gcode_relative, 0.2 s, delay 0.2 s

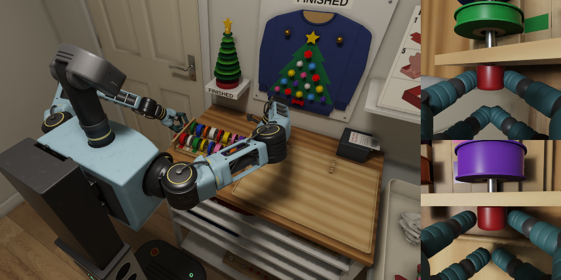R 560 -245 42, -19 27 -94, 98 5 -19, 26, tips 19 -20 130, 19 22 131, -19 8 127, -19 -8 127. L 541 129 38, 58 -34 -74, -79 -3 -61, 17, tips 19 16 130, 19 -17 130, -19 -5 130, -19 5 130. Base. Camera -218 -510 802, 63 40 -66, 51 -86 -4

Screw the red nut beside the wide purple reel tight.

T1 G91 G1 X0.5 Y-0.7 Z-0.5 A0.1 B-2.6 C0.0 S26.7
T1 M100 (index) 0.0 -1.3 0.1
T1 M100 (middle) 0.0 0.5 1.0
T1 M100 (ring) 0.0 -0.7 1.1
T2 G91 G1 X-0.4 Y-0.7 Z0.4 A-1.3 B15.8 C-0.3 S1.8
